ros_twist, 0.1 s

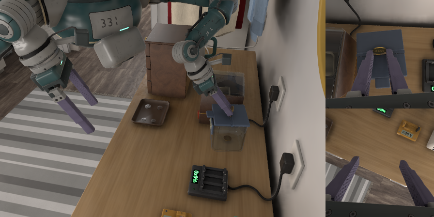R 365 -172 286, 13 36 -92, 90 -44 -4, 80. L 384 235 140, 35 48 -81, 81 -59 0, 25. Camera 843 -287 650, -67 42 -61, 54 84 -1

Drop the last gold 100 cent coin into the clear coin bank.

right_twist: {linear: {x: 0.000, y: 0.000, z: 0.000}, angular: {x: 0.00, y: 0.00, z: 0.00}}
right_gripper: {position: 0.080}
left_twist: {linear: {x: 0.000, y: 0.002, z: -0.014}, angular: {x: 0.00, y: 0.00, z: 0.00}}
left_gripper: {position: 0.020}
